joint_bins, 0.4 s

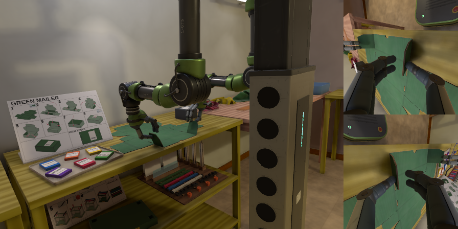R joints 7 -9 102 2 -93 -95, 406 -163 68, 2 67 -75, 2 75 67, 20, tips 0 -19 146, 12 18 147, -12 18 147. L joints -2 -5 99 2 -93 -93, 423 111 69, -6 -66 -75, 7 74 -67, 20, tips 0 19 145, 12 -18 146, -12 -18 146. Torso joints 754. Base. Camera -368 765 373, 69 -69 -21, -72 -70 -7

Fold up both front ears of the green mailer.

98 129 125 128 131 158 40 128 128 128 128 128 128 128 128 128 101 131 123 128 131 155 40 128 128 128 128 128 128 128 128 128 128 128 128 128
